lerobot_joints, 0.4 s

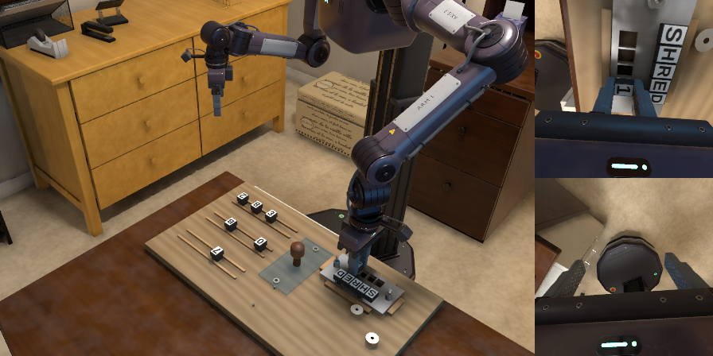R joints -2 0 -12 114 -2 -112 33, 417 -146 892, 0 0 -100, -34 -94 0, 110. L joints 56 92 -95 96 -51 -2 29, 301 527 811, 0 0 -100, 90 44 0, 25. Torso joints 783. Base. Camera 778 1218 1656, -28 -75 -60, -94 35 1
{"right_j1.pos": -1.5, "right_j2.pos": -0.3, "right_j3.pos": -11.9, "right_j4.pos": 113.8, "right_j5.pos": -1.5, "right_j6.pos": -112.2, "right_j7.pos": 33.2, "right_grip.pos": 100, "left_j1.pos": 56.1, "left_j2.pos": 92.1, "left_j3.pos": -95.2, "left_j4.pos": 95.6, "left_j5.pos": -50.9, "left_j6.pos": -2.4, "left_j7.pos": 28.8, "left_grip.pos": 23, "t1.pos": 782.6, "forward.pos": 0.0, "left.pos": 0.0, "turn_left.pos": 0.0}

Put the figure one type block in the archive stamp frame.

{"right_j1.pos": -1.5, "right_j2.pos": -0.3, "right_j3.pos": -11.9, "right_j4.pos": 113.8, "right_j5.pos": -1.5, "right_j6.pos": -112.2, "right_j7.pos": 33.3, "right_grip.pos": 100, "left_j1.pos": 56.1, "left_j2.pos": 92.0, "left_j3.pos": -95.2, "left_j4.pos": 95.4, "left_j5.pos": -50.9, "left_j6.pos": -2.3, "left_j7.pos": 28.7, "left_grip.pos": 36, "t1.pos": 782.5, "forward.pos": 0.0, "left.pos": 0.1, "turn_left.pos": 0.0}
